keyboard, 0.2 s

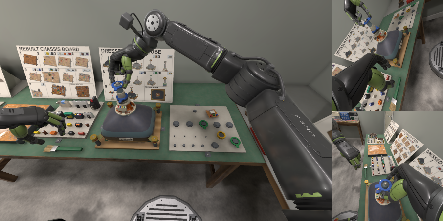R -170 256 375, -27 86 -44, -85 0 52, 25, tips 15 18 124, 15 72 125, 7 44 68, -10 41 60, -22 41 55. L -378 356 216, -1 100 1, -73 0 -68, 41, tips 15 -19 124, 24 -75 125, 7 -75 125, -10 -40 66, -22 -40 59. Base. Head 2 47. Camera 525, 0 73 68, 100 0 0

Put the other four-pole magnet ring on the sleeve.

R> a1 f13 x15
